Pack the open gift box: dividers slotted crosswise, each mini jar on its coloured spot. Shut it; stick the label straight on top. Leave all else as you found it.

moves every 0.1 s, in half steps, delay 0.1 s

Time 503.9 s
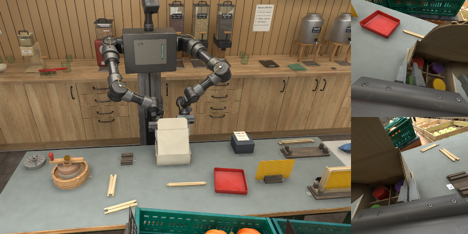C530 R481732571507541409400503494002e419667606 L525728579511565424401498484020e577646635

L499492510
L497478526
L498466536500502500500
L502464532502510498500
L512466517504518496500
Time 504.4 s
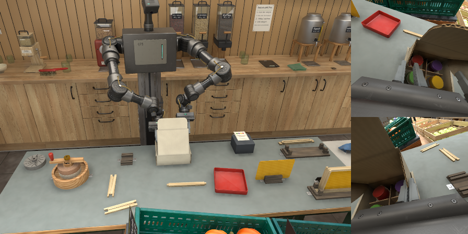C530 R480732571507541409400503494002e419667606 L524724584510565425401498485020e581646638

L520466502509530495500
L527466491511536493500
L530464483511540493500
L530466481511540493530
L528464479509542493500
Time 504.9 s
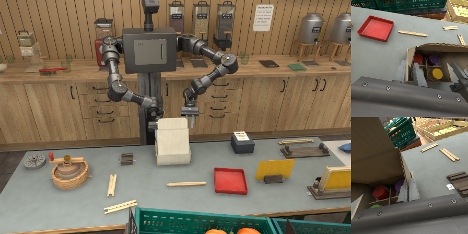C530 R480732571507541409400503494002e419667606 L529716583494570429401503511020e592630644

L525464477509542493500
L521466474509542491500
L519466470509540491500
L516468468509540491500
L510468465507540491500
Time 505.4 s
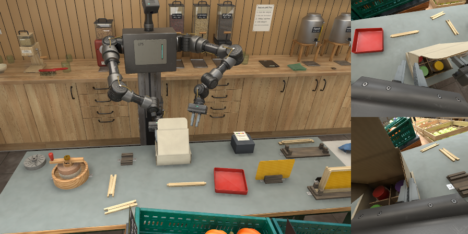C530 R481732571507541409400503494002e419667606 L535708577477576439410507543034e596620649

L502470464507540491500
L494470463505540491500
L486472462505540489500
L478476465505542489500
L470480466505542489500
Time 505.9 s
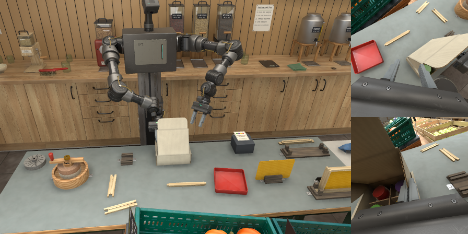C530 R481732571507541409400503494002e419667606 L535701569466581453430511570050e591613643

L461486474505540489500
L454488479503540488500
L449492488503540488500
L448496498503540488500e453494467
L449498508503540488500e453494469
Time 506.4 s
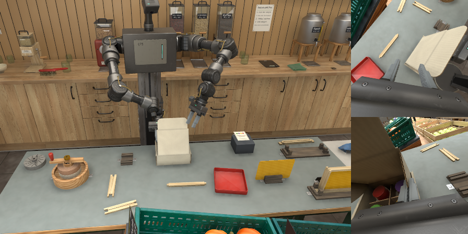C530 R481732571507541409400503494002e419667606 L525699563460586469458513590050e579609634

L450500517501540490500
L457504525501536490500
L468510535501530492500
L481518542505520494500
L490532551510510499500
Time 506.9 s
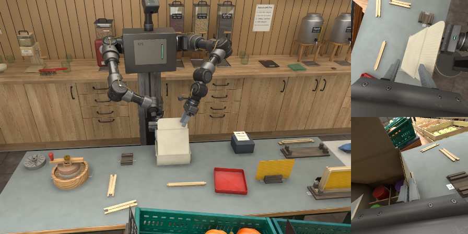C530 R480732571507541409400503494002e419667606 L515700568460590482487514598050e572607629

L495548550516502502500
L495566544518500502500
R500498498502502500500 L497570526516500502500
L499566508514500502500e486556484
L500550498e487548489
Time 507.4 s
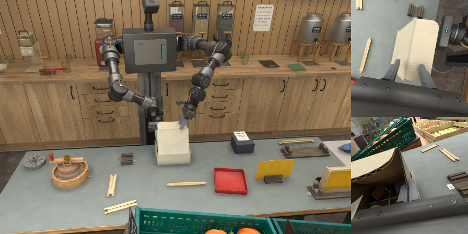C530 R481733571507539408400504494002e420667606 L514711576459591492489504599049e571615627

L502532498e492532495
Le498514500
hold
hold
R498498500500502502512
